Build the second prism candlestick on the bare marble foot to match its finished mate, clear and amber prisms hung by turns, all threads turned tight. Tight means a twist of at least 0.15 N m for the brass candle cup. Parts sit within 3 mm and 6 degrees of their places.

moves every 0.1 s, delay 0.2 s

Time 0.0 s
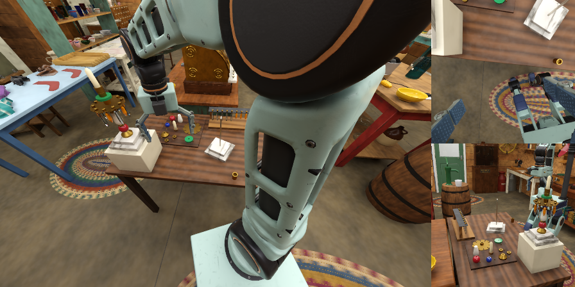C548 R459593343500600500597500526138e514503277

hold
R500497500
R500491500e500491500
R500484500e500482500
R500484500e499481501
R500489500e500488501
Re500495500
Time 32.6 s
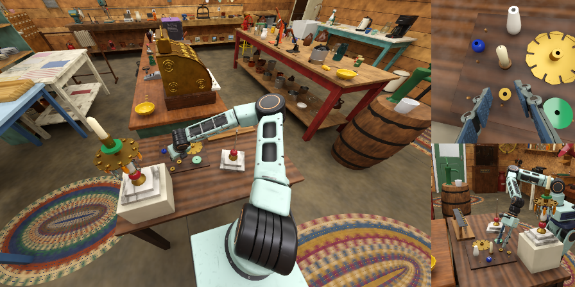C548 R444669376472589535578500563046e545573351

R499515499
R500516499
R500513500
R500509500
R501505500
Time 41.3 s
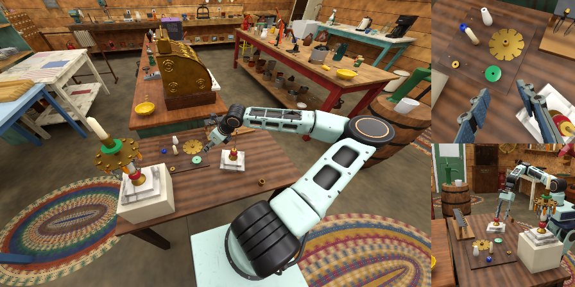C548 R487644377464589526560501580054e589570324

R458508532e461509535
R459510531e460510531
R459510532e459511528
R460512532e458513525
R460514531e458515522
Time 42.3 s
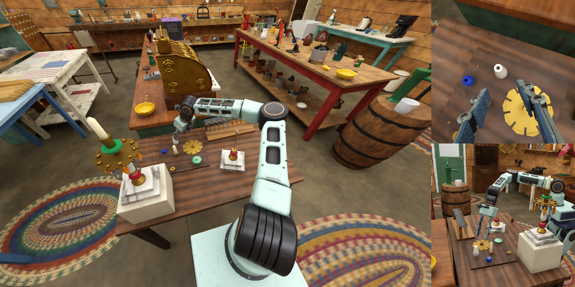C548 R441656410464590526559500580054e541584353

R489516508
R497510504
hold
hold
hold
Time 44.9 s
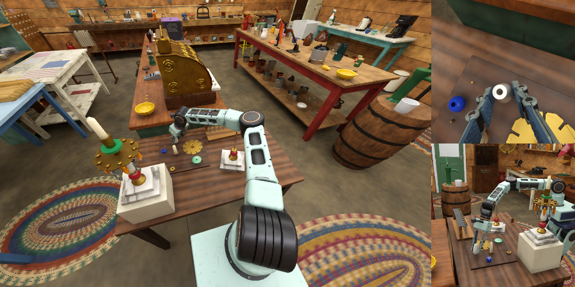C548 R434669415463589527560500580035e535590355

R530465486e534478492
R535465485e537478489
R537467485e538479486
R537468484e537481484
R538468483e537481481
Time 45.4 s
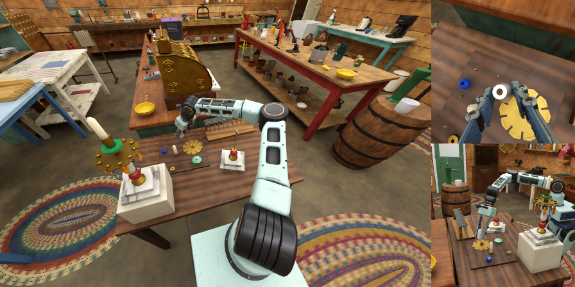C548 R450651408463589528560500580035e553579350

R539469483e536482479
R539470483e535484477
R539470484e534486475
R539471484e532488474
R540471483e532488471
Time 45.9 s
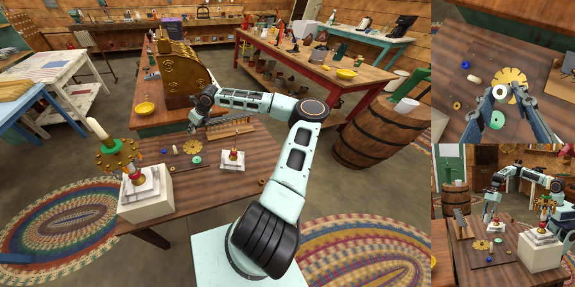C548 R473632398463589527560500580035e574569337

R540472483e530491470
R540472484e529493469
R541473484e527495468
R542474484e525496467
R542474484e524499467
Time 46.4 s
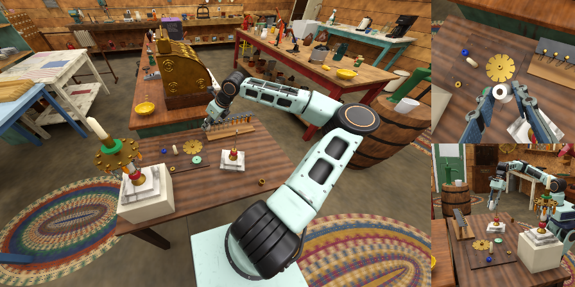C548 R493619390463589527560500580035e590564320

R542475485
R543477485
R543480487
R541484490e515507473
R531493495
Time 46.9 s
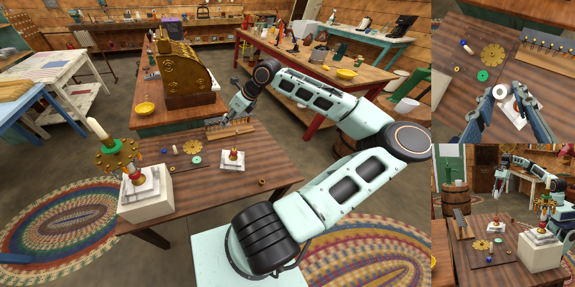C548 R519605381463589527560500580035e602564301

R520501499
R509503501
hold
hold
hold
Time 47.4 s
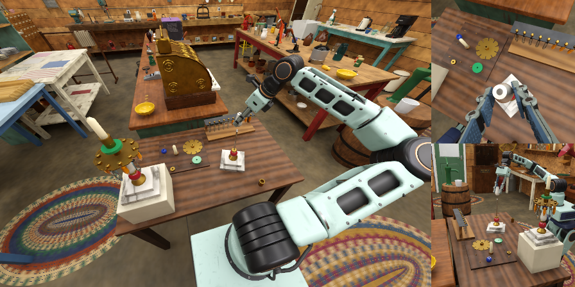C548 R526605380463589527560500580035e605567296

R501504499
R502509497
R502511498
R501510500
R499508501
R498506501
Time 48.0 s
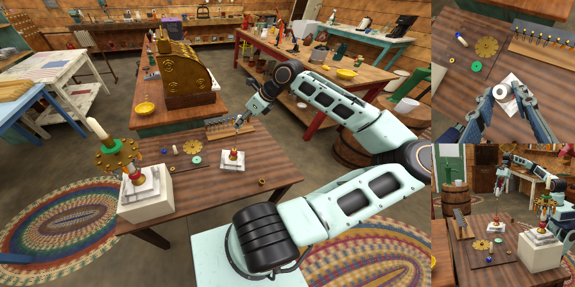C548 R527609379463589527560500580035e606569295

R499505501
R500505500
R500503500
hold
hold
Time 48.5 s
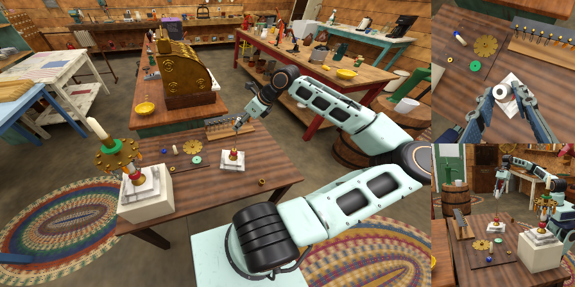C548 R526612379463589527560500580035e606570295

R501509500e502509501
R501519500
R501531500
R501540499
R501546499e505521497
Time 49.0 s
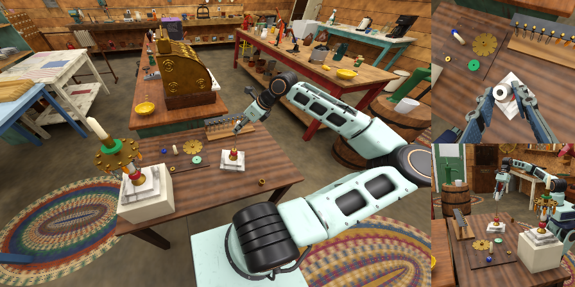C548 R526620380463589527559501580035e608574295

R501546500e504524499
R501544500e502522501
R501540499500500499500e501519501
R501529499
R501519499
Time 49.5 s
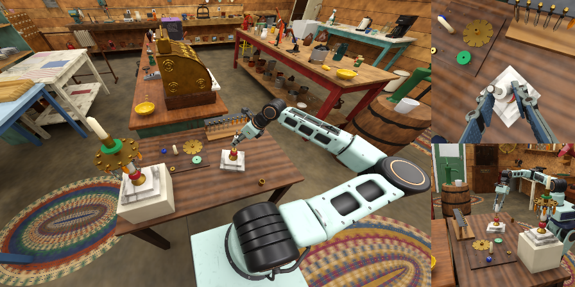C548 R526646379463589527559500580035e609587294

R501509500
R501503500500500499514
hold
hold
R500500500
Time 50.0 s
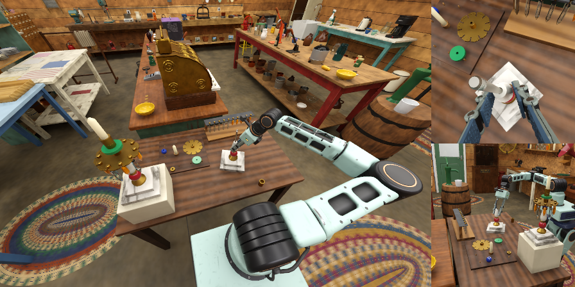C548 R527650380464589527559500580048e609589294

R501500499
R506496495
R512490490
R516486482500497500500e507500476
R515486473499494501500e507501471
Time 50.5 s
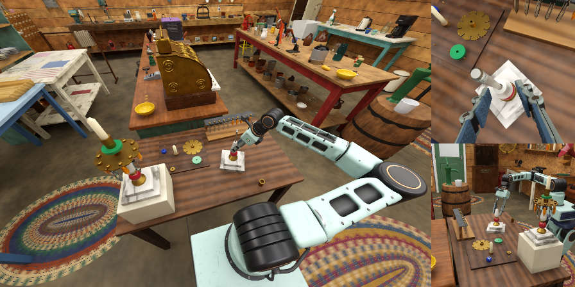C548 R530647376464589527559499581049e611587291

R502491465499491501500e506501473
R486497460500489500500e504503480
R468502467500488499500e499502503
R456505480499487500497e495499525
R449507492499485500500e490500543
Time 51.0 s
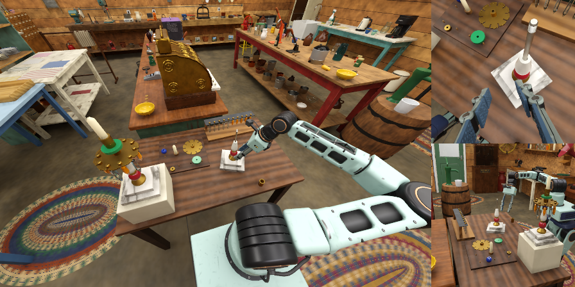C548 R523644359459589520543499590049e613588280

R446507499500484500500e484504554
R446508504500484501500
R448510507500485501500
R449512506500485500500e472507552
R448512506500484500500e466510552
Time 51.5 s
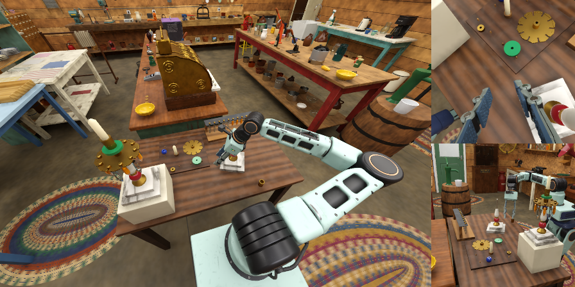C548 R497649359456589508518500598046e603589308

R449513506500484501500e463509548
R450514505500485501500e462510542
R449515505501485501500e457513540
R449516505501486500500e456512536
R451518503501487500500e453512532
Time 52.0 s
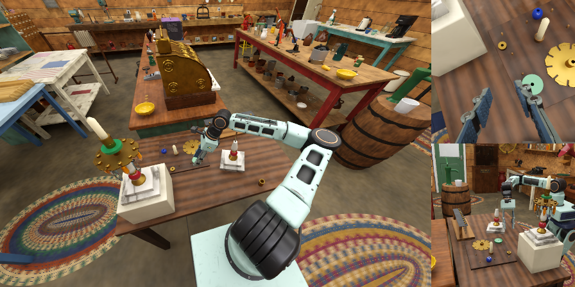C548 R469656362455589493487501599046e581594335

R451518503501487501500
R453519502501488501500
R457519502500490501500e456512518
R469516501500493501500e468512511
R482512500501496500500e483507505
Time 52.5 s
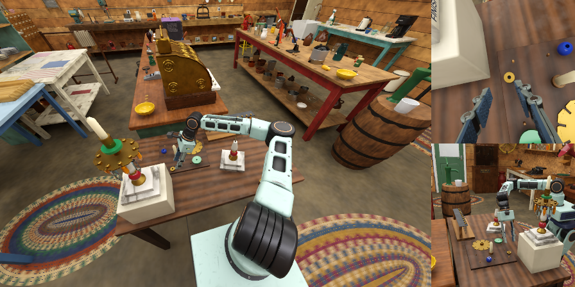C548 R441667363459589482462501592046e555600350

R493506501e495504501
hold
hold
hold
R500500500
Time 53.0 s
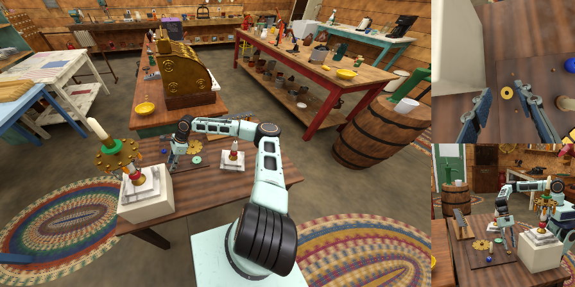C548 R437669364459589482460500592046e550602351

Re500481502
R500500499
hold
hold
hold
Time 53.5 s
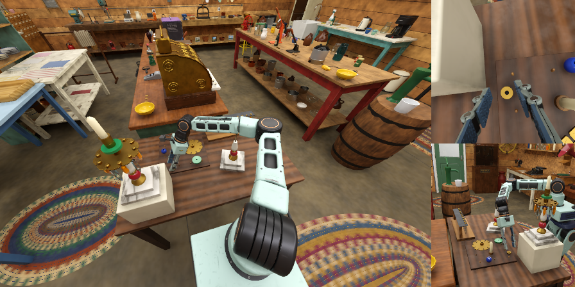C548 R437669363459589482460500592046e550597352

hold
Re488439502
R499500500e466388498
R500499503501500500500e467417493
Re484467494
R502498502
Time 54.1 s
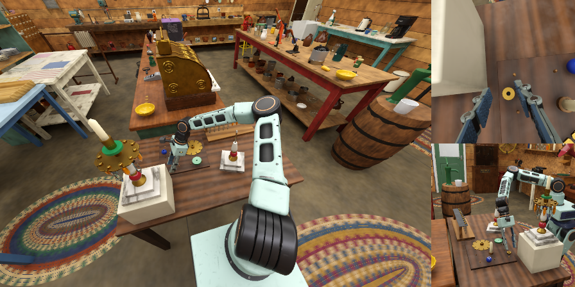C548 R437670363459589482460500591046e540568351

hold
hold
hold
R499505501
R498510502500501501500
R498514502
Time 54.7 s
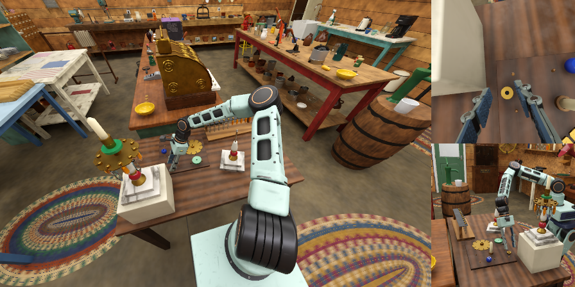C548 R437670364459589482460500591046e539566351

R499515502
R499513501
R500510500
R500505500
R500502500
